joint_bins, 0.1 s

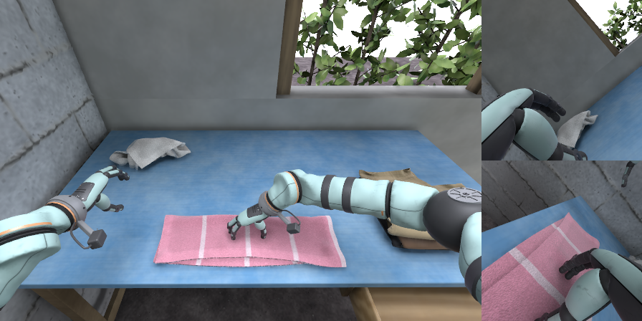R joints 79 37 -87 75 -77 47 115, 515 -20 818, 0 0 -100, 0 100 0, 69, tips 13 -2 105, 18 80 106, 3 80 105. L joints 14 47 -3 130 38 -64 59, 514 273 992, 57 -17 -81, -82 0 -57, 55, tips 12 -5 104, 18 -73 105, 4 -73 105. Torso joints 241. Base. Head 0 32. Camera 151 1 1378, 78 0 -63, 0 -100 0

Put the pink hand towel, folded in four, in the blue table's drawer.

128 128 128 127 128 128 127 217 128 128 128 128 128 128 128 128 128 128 128 128 128 128 128 128 172 128 128 128 128 128 128 128 128 128 128 128 128 128 128 128
